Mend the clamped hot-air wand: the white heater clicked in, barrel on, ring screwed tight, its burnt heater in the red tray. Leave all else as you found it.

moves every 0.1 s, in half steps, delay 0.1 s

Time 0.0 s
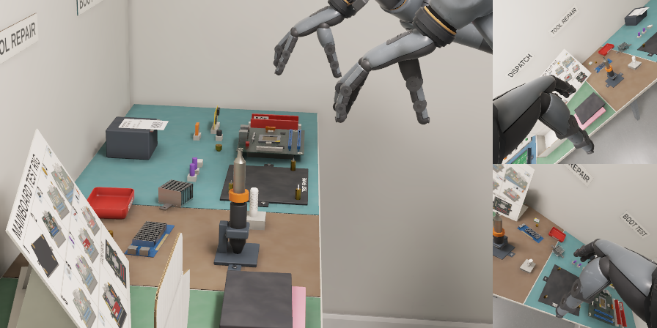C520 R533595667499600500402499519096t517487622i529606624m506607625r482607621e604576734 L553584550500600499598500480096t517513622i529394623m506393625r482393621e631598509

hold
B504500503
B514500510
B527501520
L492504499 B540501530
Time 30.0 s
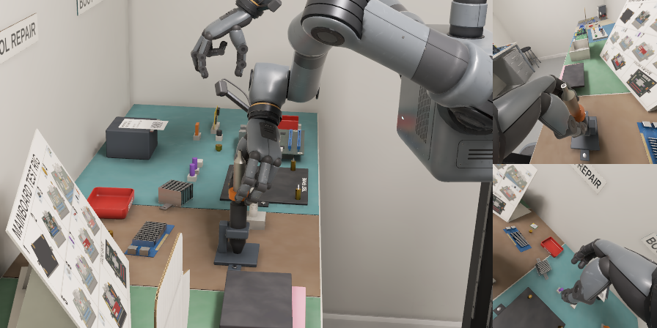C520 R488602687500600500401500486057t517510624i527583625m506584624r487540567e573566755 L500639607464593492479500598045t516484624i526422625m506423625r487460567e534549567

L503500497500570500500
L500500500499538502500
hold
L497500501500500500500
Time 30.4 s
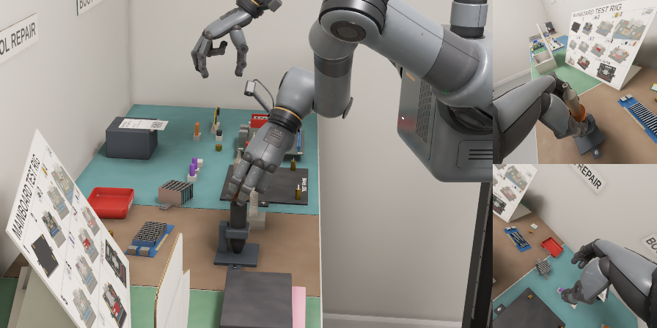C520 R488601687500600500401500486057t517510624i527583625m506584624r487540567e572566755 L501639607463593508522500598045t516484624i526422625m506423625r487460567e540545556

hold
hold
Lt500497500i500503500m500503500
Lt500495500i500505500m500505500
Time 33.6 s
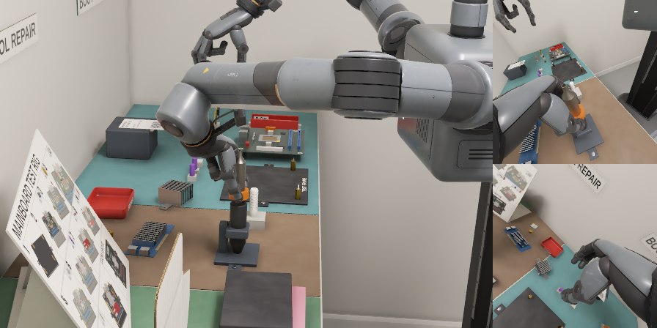C520 R488601687500600500401500486057t517510624i527583625m506584624r487540567e573566755 L500638608538592500500499400029t517476624i525432624m506431624r486458556e542570533

L498500493501412503500e575458449
L498500493499432502500
L497500497499462502500
hold
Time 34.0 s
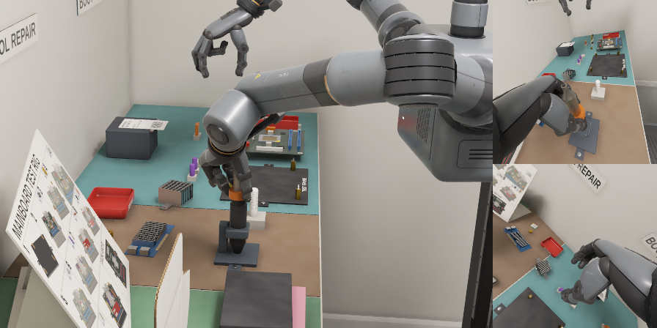C520 R488601687500600500401500486057t517510624i527583625m506584624r487540567e573566755 L500638608531593521556499417029t517476624i525431624m506431625r486458556e558562522

L497500497
hold
Lt502481495i499508498m500509497
Lt500494499i500503499m500503499
Lt500501500i500499500m500499500
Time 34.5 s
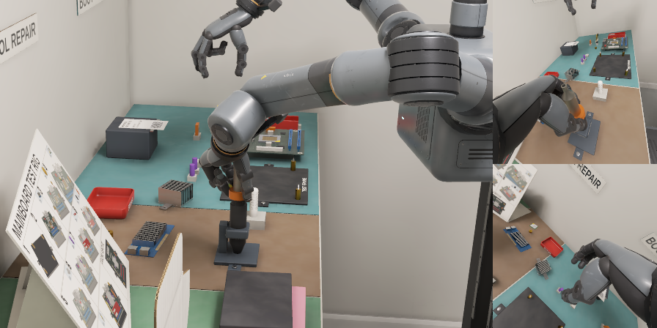C520 R488602687500600500401500486057t517510624i527583625m506584624r487540567e573566755 L500638608531593522558500419029t517477624i526431624m506431625r486458556e559561521

L496500499500504500500t500501500i500499500m500499500
L496500499500506500500t500501500i500498500m500498500
L498502499497512501500t500501500i500498500m500498500
L500502500497520501500t500505500i501495500m500495500r500501502
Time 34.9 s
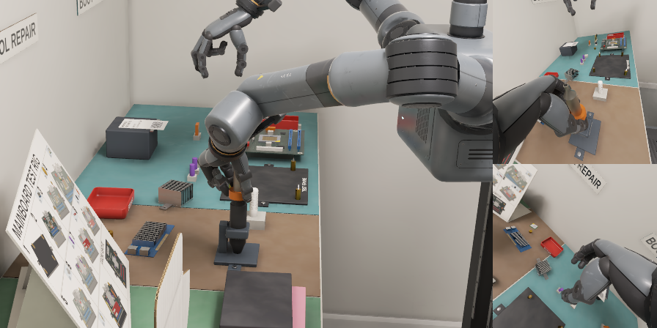C520 R488602687500600500401500486057t517510624i527583625m506584624r487540567e573566755 L500638607531593521556500417034t517479624i526429625m506429625r486458556e559561521

L501500503500536500500t500507499i501493500m500494500r500501505
L500500504500554500500t500505500i500495500r500502506e456524526
L500502506500578500500t500501500r500501506
L502502507498596499500r500501505e419538568
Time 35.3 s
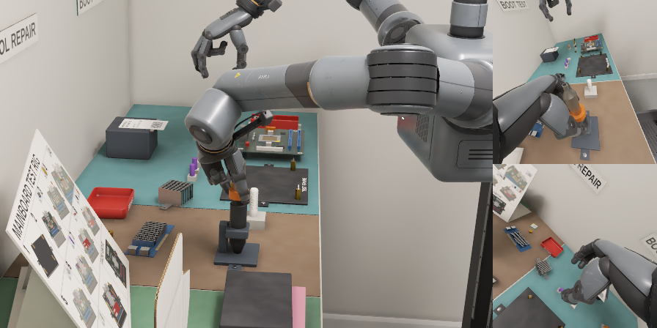C520 R488602687500600500401500486057t517510624i527583625m506584624r487540567e572566755 L500638607536593510526500404046t517485624i526422625m506423625r487460562e553565524

L502502507498604499500r500500504
L503498508500606500500e428532588
L506500507498606499500
L506500507498606499500e449516594
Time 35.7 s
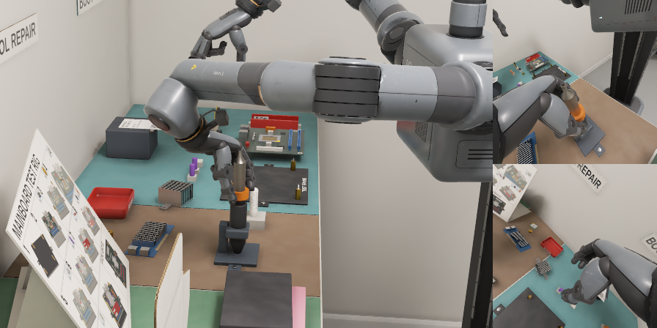C520 R488602687500600500401500486057t517510624i527583625m506584624r487540567e573566755 L500639608532593482450500413045t517484624i526422625m506422625r487460566e537573540

L507500505497606501500e463502586
L507498503497606501500e475500572
L506498502497606501500e485474567
L506498502499606502500e495434569
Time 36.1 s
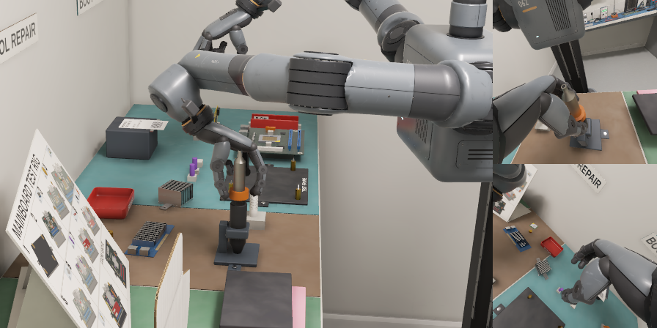C520 R488602687500600500401500486057t517510624i527583625m506584624r487540567e572567755 L501639608510593465403501475045t517484624i526422625m506422625r487460567e528575558

L506498500499606504500e508410563
L506498496499606504500e518412549
L505498493497606501500e519434522
L505498493498606499500e517456494
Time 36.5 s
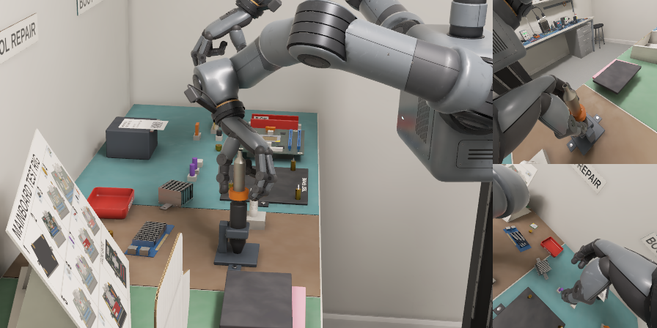C520 R488602688500600500401500486057t517510624i527583625m506584624r487540567e572567755 L501639608480593468415499552045t517484624i526422625m506422625r487460567e530559570

L503500493500606500500e520464471
L503500493500602500500e522468459
L503498497500586500500e523474457
L503498499500566500500
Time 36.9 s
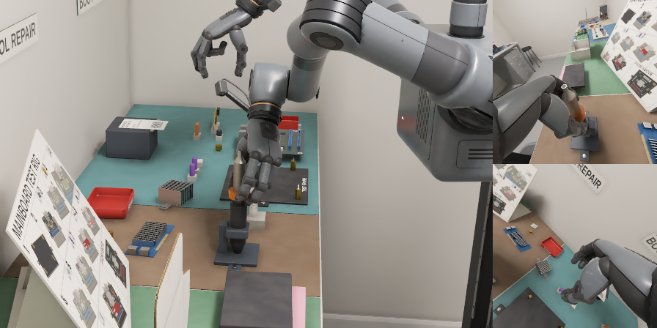C520 R488602687500600500401500486057t517510624i527583625m506584624r487540567e573566755 L501639607464593491476500597045t517484624i526422625m506422625r487460567e534550566

L501500498500538500500
hold
hold
hold
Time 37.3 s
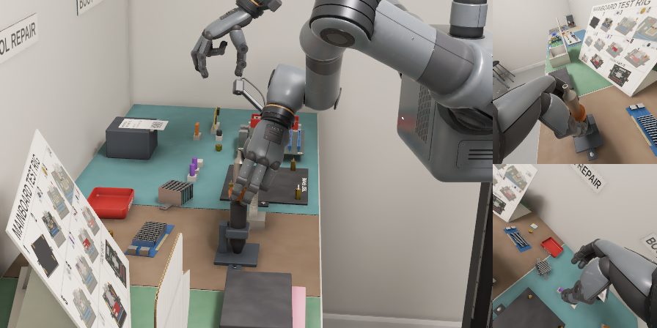C520 R488602687500600500401500486057t517510624i527583625m506584624r487540567e572566755 L501639607462593500500500600045t517484624i526422625m506422625r487460567e537548560

Lt500497500i500503500m500503500
Lt500495500i500505500m500505500
Lt500494500m500505500
Lt500495500i500505500m500505500
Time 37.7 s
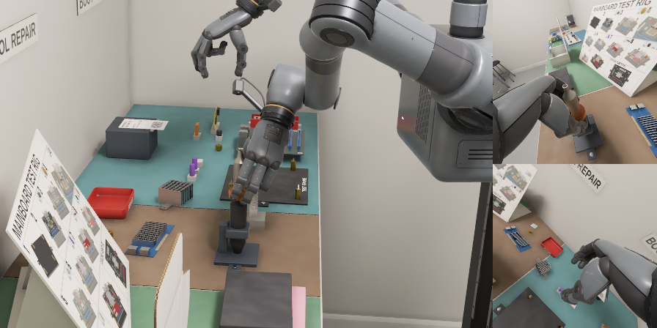C520 R488602687500600500401500486057t517510624i527583625m506584624r487540567e573566755 L501639607462593500499500600039t517481624i526426625m506426625r487460567e537548560

Lt500495500i500505500m500505500
Lt500501500i500505500m500505500
L500500500500498500500t500499500i500501500m500501500
L500500500t501490498i500504499m500504498r500500499
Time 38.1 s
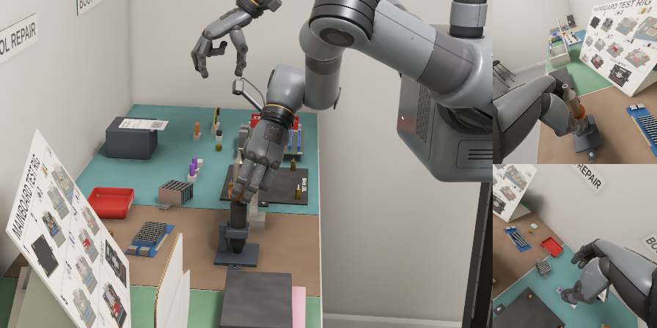C520 R488602687500600500401500486057t517510624i527583625m506584624r487540567e573566755 L501638607462593500499500600033t517479624i526430625m506430625r487460567e537548560

L500500500500496500500t501480495i499507498m500507497r500500497
L500500500500490500500t502474492i499511497m500511496
L500500500500476500500r500500497
L500498500500462500500i499512497m500511496r500500497
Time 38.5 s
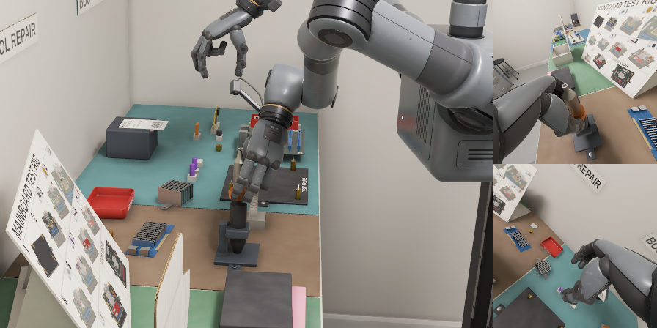C520 R488602687500600500401500486057t517510624i527583625m506584624r487540567e573566755 L501639607463593498493500600029t516476623i526431624m506431624r487460564e536548561

L499498502500442500500t504476493r500500497
L499498504500424500500r500500497e483520540
L499498504500410500500r500500497
L499498504500402500500e482528530
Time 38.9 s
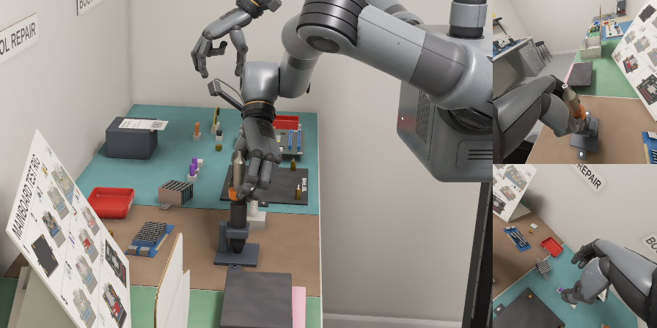C520 R488602687500600500401500486057t517510624i527583625m506584624r487540567e573567755 L501638607468593480447500585029t516476623i526431624m506431624r487460560e533552567

L497498503500398500500r500499498
L497496501500398500500e489526507
L497496501502398501500
L496496500502398501500r500499499e497516480
